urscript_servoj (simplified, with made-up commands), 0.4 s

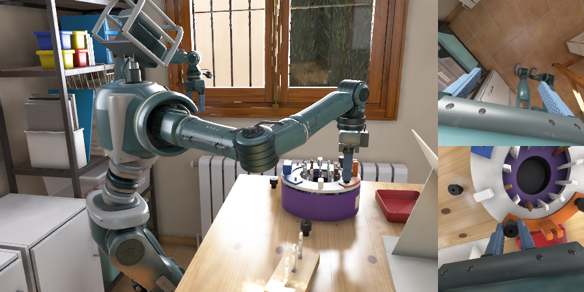R joints 76 78 -58 85 -94 108 -127, 414 -521 123, 0 0 -100, 74 67 0, 25. L joints -20 124 31 111 122 -85 35, 384 325 186, 0 0 -100, 0 -100 0, 110. Torso joints 392. Base. Camera -310 -1176 465, 46 85 -27, 88 -48 -3
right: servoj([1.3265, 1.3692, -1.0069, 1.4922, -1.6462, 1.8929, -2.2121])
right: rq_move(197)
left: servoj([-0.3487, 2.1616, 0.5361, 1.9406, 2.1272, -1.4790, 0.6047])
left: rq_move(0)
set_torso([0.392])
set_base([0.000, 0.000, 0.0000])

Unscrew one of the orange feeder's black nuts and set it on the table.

right: servoj([1.3636, 1.3687, -1.0501, 1.4872, -1.6369, 1.8930, -2.8924])
right: rq_move(211)
left: servoj([-0.3492, 2.1605, 0.5351, 1.9422, 2.1255, -1.4775, 0.6053])
set_base([0.000, 0.000, -0.0001])
